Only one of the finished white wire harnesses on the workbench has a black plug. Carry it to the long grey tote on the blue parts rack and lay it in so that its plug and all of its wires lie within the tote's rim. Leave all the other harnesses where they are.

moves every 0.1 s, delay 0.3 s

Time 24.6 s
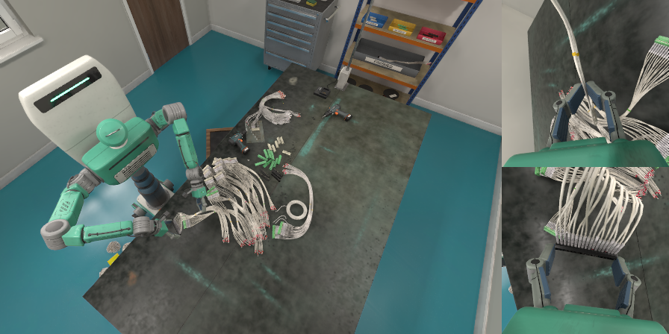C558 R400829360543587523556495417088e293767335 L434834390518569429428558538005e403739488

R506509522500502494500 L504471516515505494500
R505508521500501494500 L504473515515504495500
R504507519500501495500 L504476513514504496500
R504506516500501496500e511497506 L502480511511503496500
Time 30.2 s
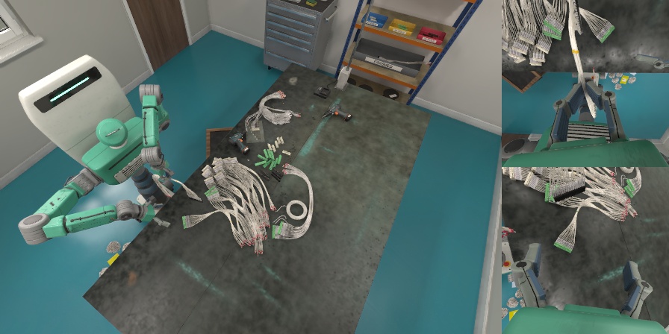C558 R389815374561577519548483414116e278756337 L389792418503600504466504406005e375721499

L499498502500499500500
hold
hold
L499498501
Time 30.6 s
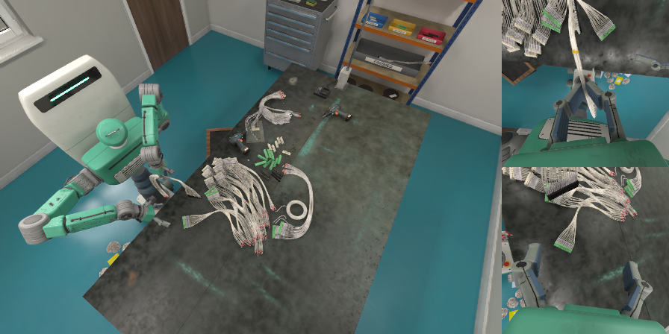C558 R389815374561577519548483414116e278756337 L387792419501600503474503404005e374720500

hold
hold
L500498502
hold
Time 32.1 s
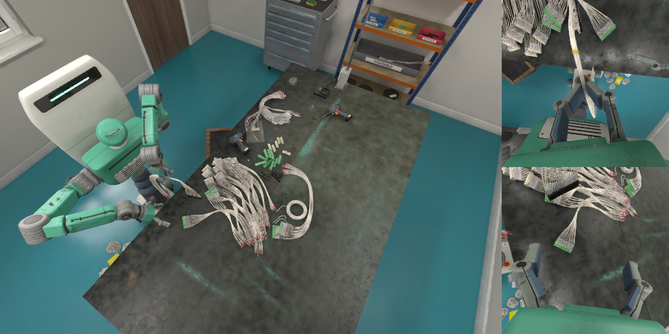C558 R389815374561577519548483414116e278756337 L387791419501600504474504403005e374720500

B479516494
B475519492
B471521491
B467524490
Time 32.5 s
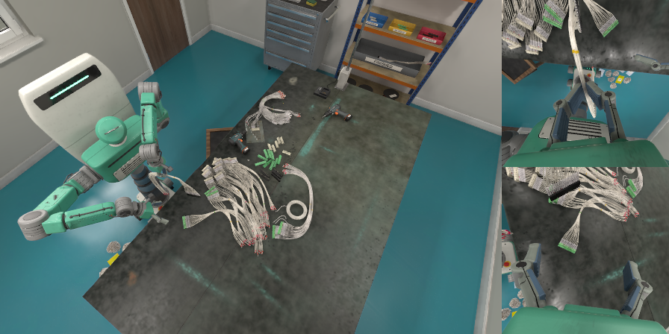C558 R386816379561577519547483414116e275756344 L385792424501600504473504404005e373720506

B464526489
B461529487
B457532486
B454534486
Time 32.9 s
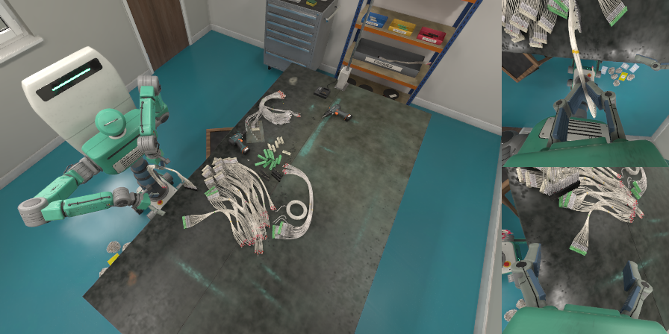C558 R379815391561577517545483412116e267756359 L379791437501600504471504404005e369720519

B452536485
B449538484
B447540484
B445541483
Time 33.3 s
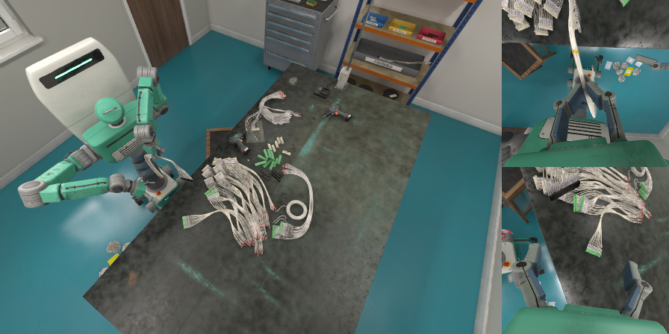C558 R369816410562577515542483411116e256756382 L371792455501600504467504406005e364720537

B444542482
B442543482
B441544482
B440545481
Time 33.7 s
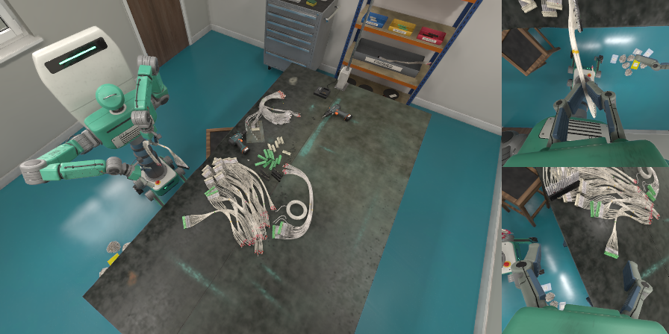C558 R358815434563577511537483409116e243756412 L362791479501600504462504407005e359720562

B440545481
B440545481
B440545481
B440545481
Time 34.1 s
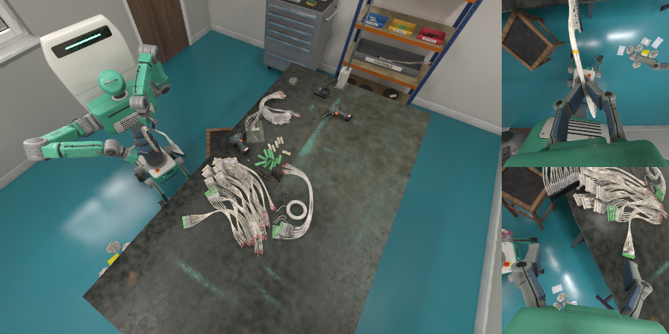C558 R347815462563577508532483407116e231756446 L353791507501600504457504410005e355720589

B441544482
B442543482
B444542482
B445542483
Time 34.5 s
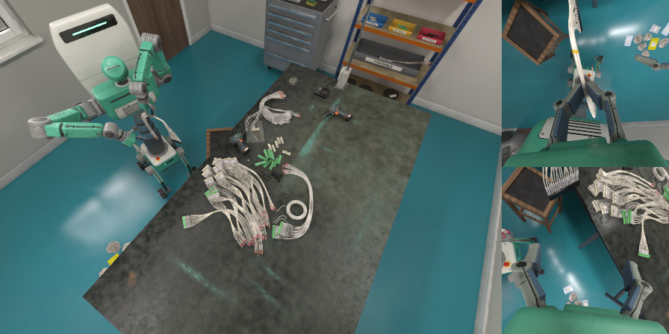C558 R337815491564577504527483405116e220756482 L346791535501600504452504412005e352720617

B447540484
B449538484
B452536485
B455534486
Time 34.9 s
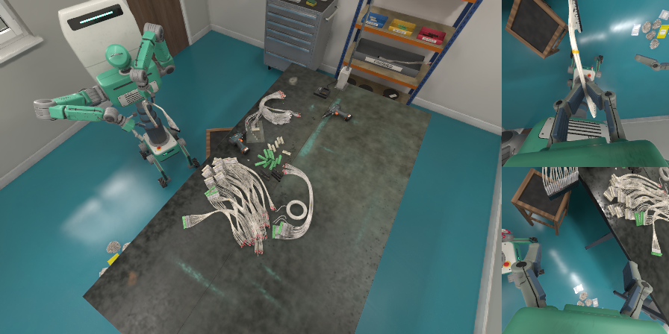C558 R329815519564577501522483404116e212756516 L340791562502600504447504415005e351720644

B458531487
B461529487
B464527488
B467524490
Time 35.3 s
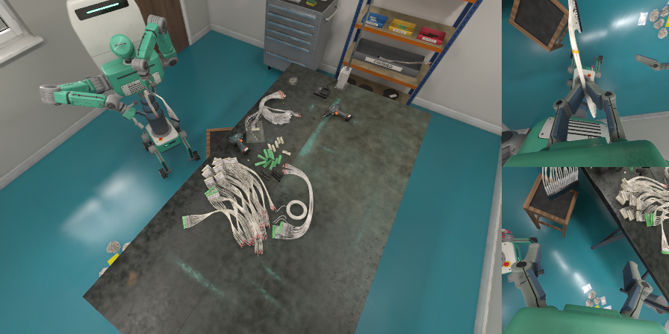C558 R324815543564577498517483403116e206756545 L337791586502600503444504417005e351720667

B471521491
B475518492
B479516494
B483512495
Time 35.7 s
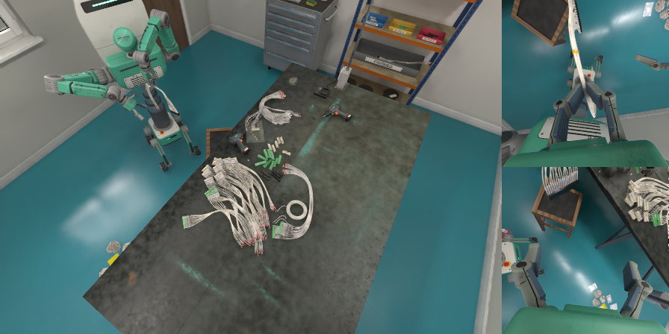C558 R320815561564577496514483402116e203756567 L335791604502600503441504420005e352720684

B487509496
B492506497
B496503499
B499503499
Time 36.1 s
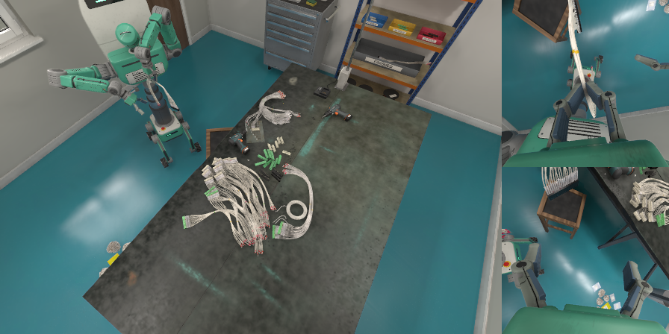C558 R318815572563577494512483402116e201756581 L334791615502600503439504421005e353720694

B498506499
B497513497
B495519495
B493526494
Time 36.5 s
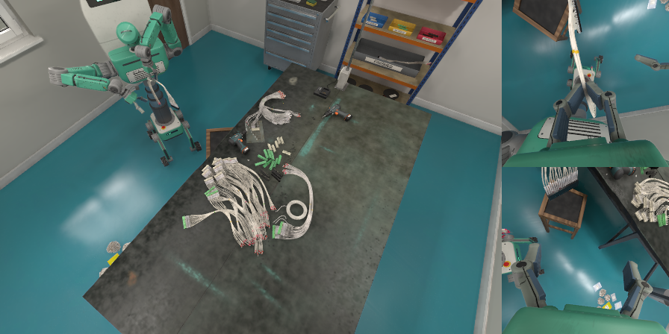C558 R318815575563577494511483402116e201756584 L334791617502600503439504421005e353720697

B491532493
B490537491
B489541489
B487546488
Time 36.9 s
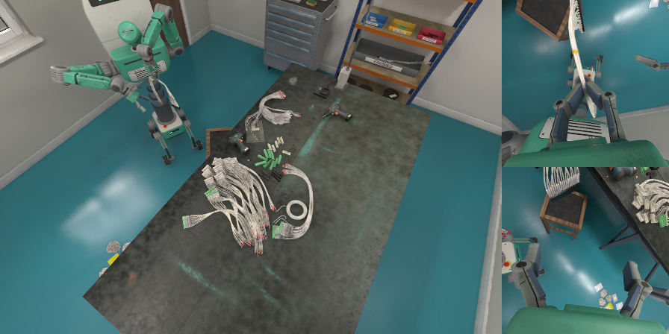C558 R321816579564577494510484402116e206756591 L338791621502600503438504422005e359720702

B486550487
B485555487
B484559486
B483562485
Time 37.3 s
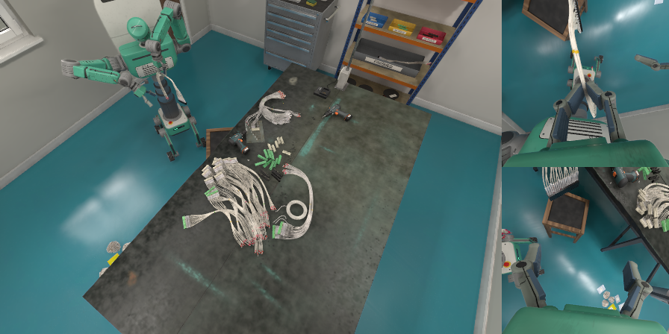C558 R331815592563577491507483402116e216755606 L349791633502600503435504424005e372720713

B483565484
B482568483
B481570482
B481571482
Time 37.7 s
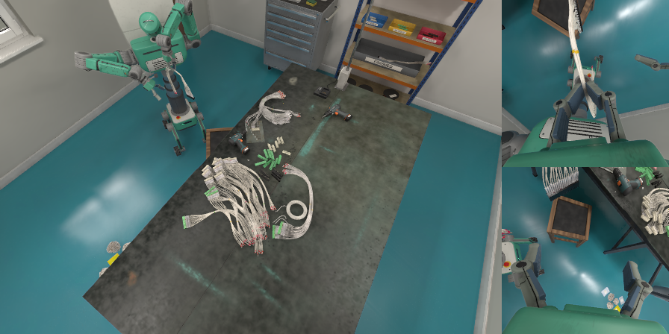C558 R344815608563577489503483401116e229756628 L364791649502600503432504427005e390720728

B481571482
B481571483
B481572483
B481571483
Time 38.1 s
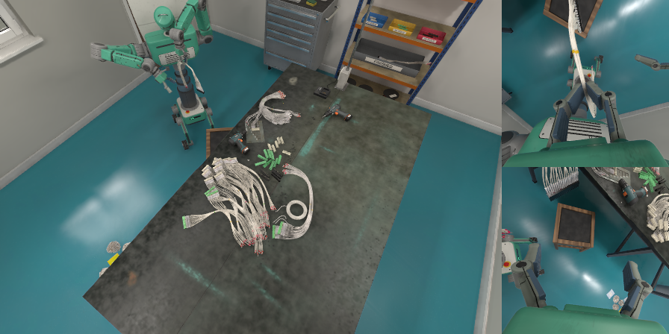C558 R361815627562577485498483401116e247756653 L383791667502600503428504430005e413720744

B482569482
B482567483
B483565484
B483562485
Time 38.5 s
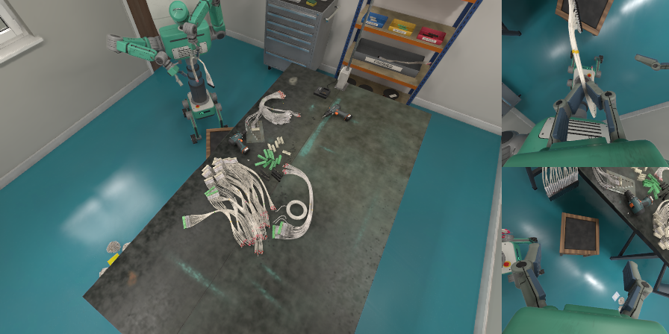C558 R380815646561577482492483402116e267756677 L403791685503600503425504434005e438720759

B484559485
B485555486
B486551488
B487547489
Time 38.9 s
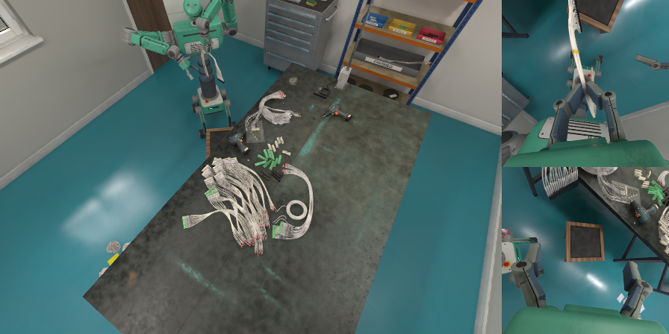C558 R398815662560577479488483402116e286756699 L423791699503600503422504438005e460720772

B489542490
B490536491
B491530492
B493525494
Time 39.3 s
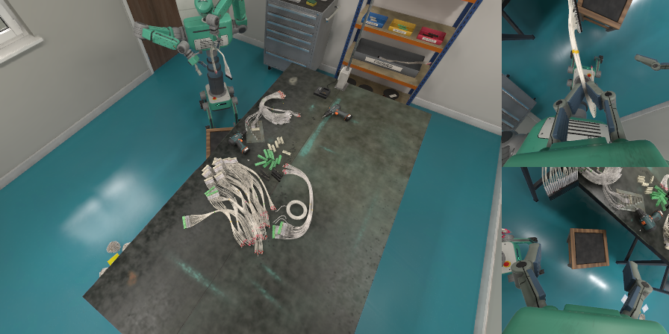C558 R412815674559577477484483403116e302756715 L439791711503600503419504441005e479720782

B495519495
B497513497
B498507498
B499504499
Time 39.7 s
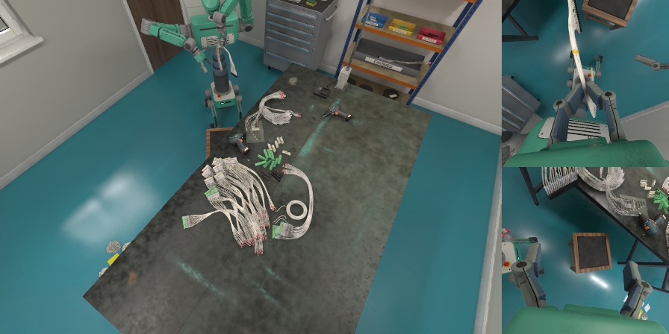C558 R422815682559577475482483403116e312756725 L450791717503600502418504443005e491720787

B496507498
B492515496
B488524493
B485532491
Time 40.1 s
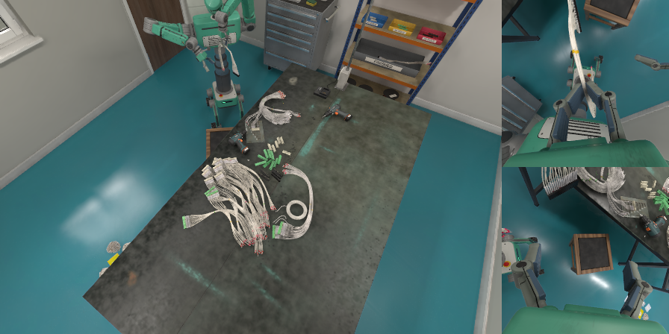C558 R424815683558577475481483403116e315756728 L453791719503600503418504443005e494720789

B481539489
B477545488
B475550486
B473554485
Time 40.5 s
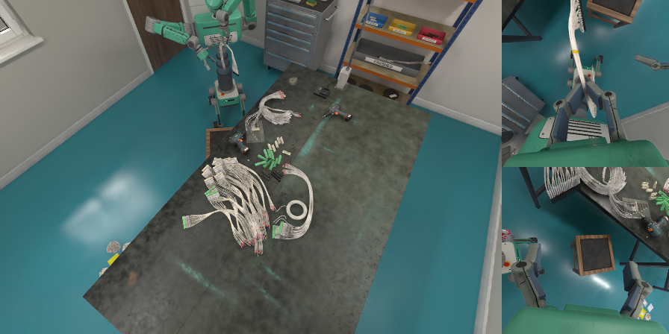C558 R428816690559577474479484404116e322756736 L456791725504600503417504445005e502720795

B471557484
B469560483
B469562482
B469563482
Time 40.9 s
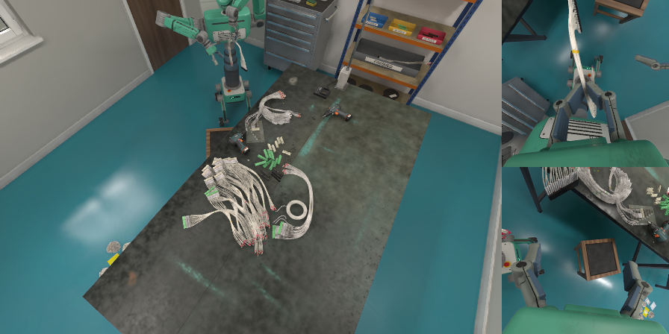C558 R443815705557577472475483405116e338755755 L473791739503600502414504448005e521720807

B469563483
B470561483
B472558484
B473554485
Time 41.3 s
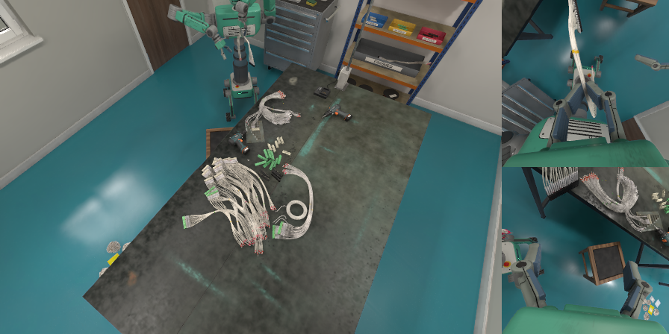C558 R460815723556577469470483406116e358756779 L492791756503600502412504453005e542720820

B475550486
B478544487
B481538489
B485530492
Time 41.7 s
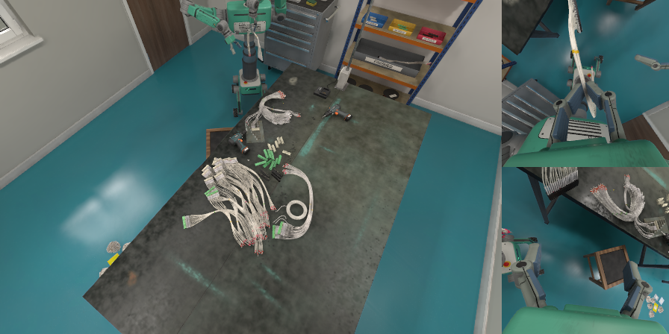C558 R478815739554577466466483408116e378756801 L511791770503600502410504457005e564720832

B489523494
B493515496
B496507498
hold
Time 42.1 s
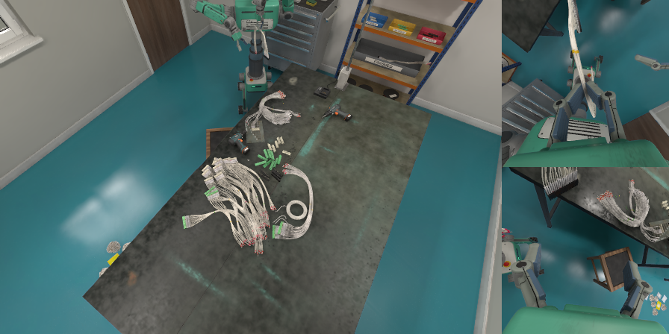C558 R490815750552577464463483409116e391756814 L525791779503600502408503460005e579720840

hold
hold
hold
hold
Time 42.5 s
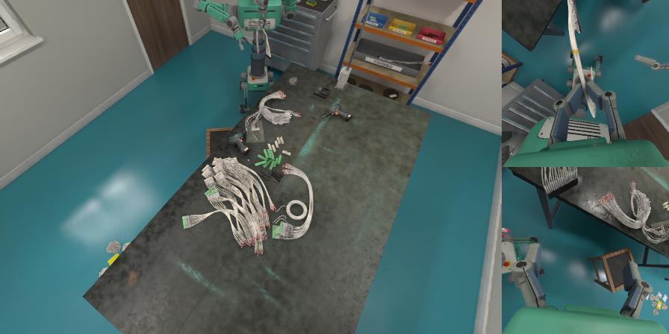C558 R493815752552577464462483409116e394757818 L528791781503600502408503461005e582720841

hold
hold
hold
hold
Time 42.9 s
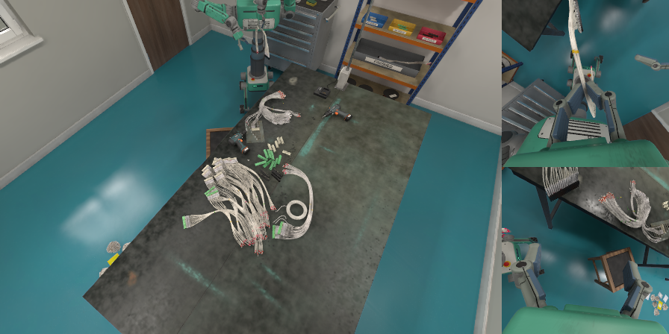C558 R492815752553577464462483409116e394756817 L526791781504600502408504461005e582720841

hold
B502506500
B505518500
B508532500
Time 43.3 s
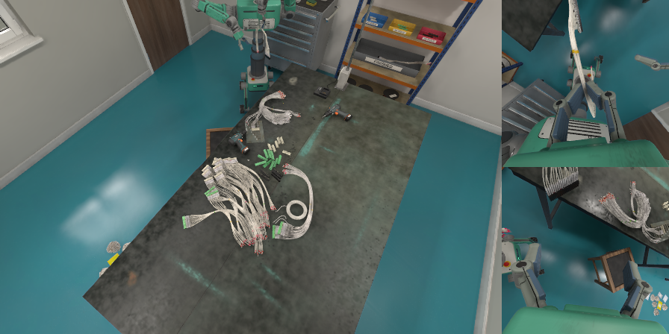C558 R492815752552577464462483409116e395756817 L527791781503600502408504461005e583720842

B511544500
B514554500
B515558500
B515557501
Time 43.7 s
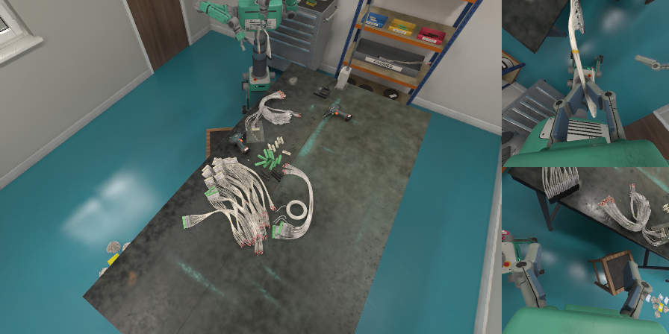C558 R499816750553577464462484409116e403756815 L534792779504600502408505461005e590720840

B514551501
B512543500
B508531500
B504517500
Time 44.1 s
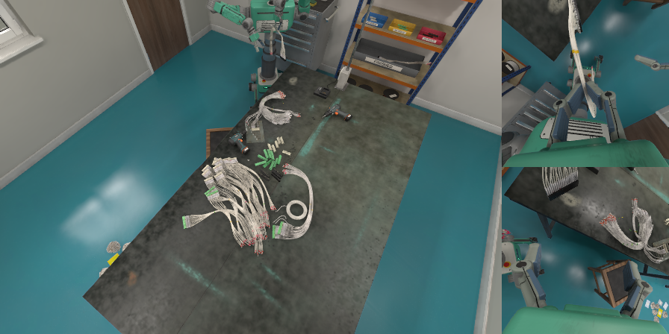C558 R529815744552578464462483409116e428755809 L563791773502600502408503461005e616720835

B502508499
B502511492
B503524482
B505540472
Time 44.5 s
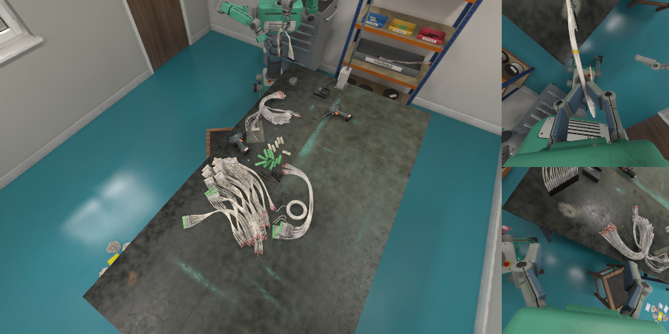C558 R540815742552578464462483409116e440757807 L575791771502600502408503461005e628720831

B507552464
B508559459
B509562456
B509560456
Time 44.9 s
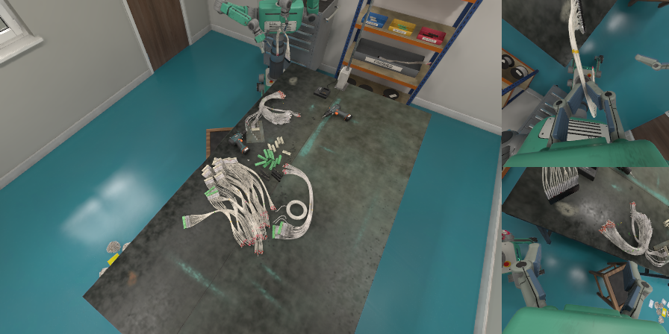C558 R539816742551576461456484412116e446756812 L575792769505600502406505467005e635720827

B509555458
B508547463
B506538470
B504526479
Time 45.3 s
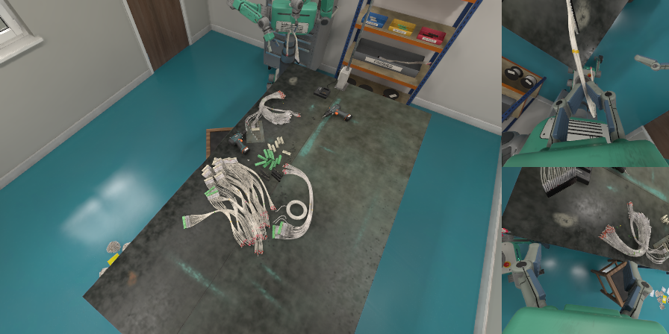C558 R555815743544577455446483418116e468755823 L594791765503600501402503479005e658720815

B502513490
B499509499
B496516504
B493531506
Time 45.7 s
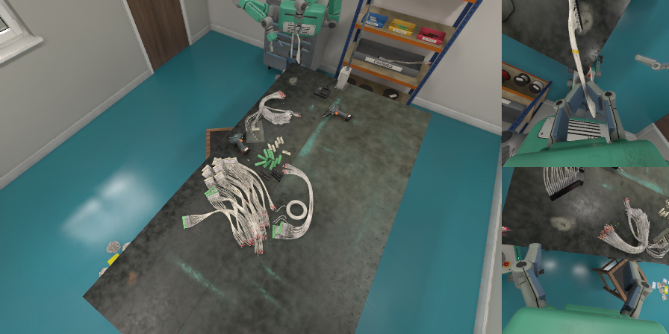C558 R559815742540577451439483423116e480756832 L600791761503600501401503487005e667720805

B491545508
B489555509
B488559510
B487558511
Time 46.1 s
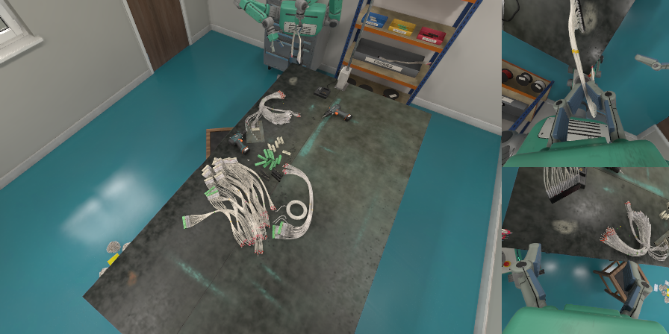C558 R564816743543576452440484422116e487756831 L604792762505600501401505486005e674720805

B488551510
B490540508
B493527506
B497513503
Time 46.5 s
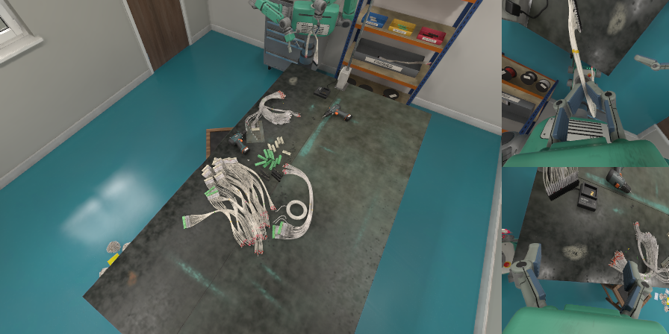C558 R599815739542578453443483420116e515755824 L640791760503600501402503483005e704720806

hold
hold
hold
hold
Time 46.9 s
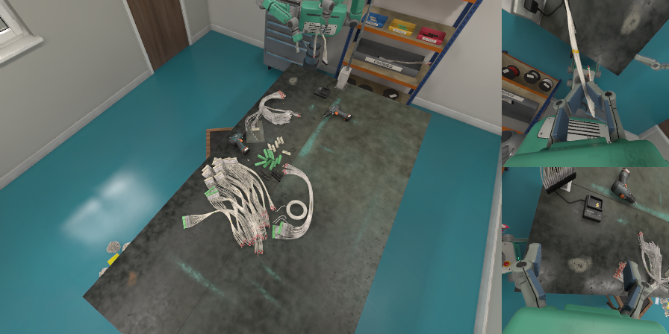C558 R611815739543577454444483419116e527757824 L651791760503600501402503481005e715720807

hold
hold
hold
hold
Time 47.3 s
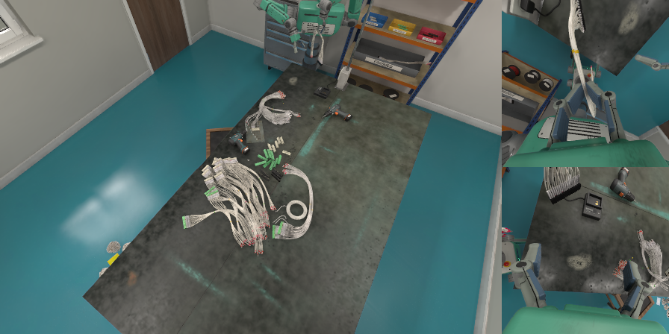C558 R607816739544577454443484419116e526757824 L647792761504600501402504481005e715720807

hold
L501499502 B500500500
L505501504501499499500
L512504507503498497500
